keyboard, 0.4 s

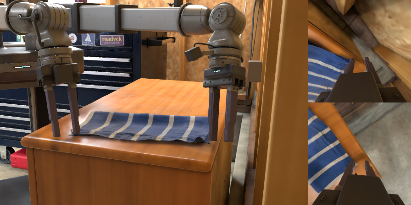R -185 235 683, 14 97 -21, -83 0 -56, 32. L 136 227 637, -7 94 -35, 57 -25 -78, 32. Camera 989, 0 24 97, 100 -1 0

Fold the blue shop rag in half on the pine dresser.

R> r10 s1 L> r10
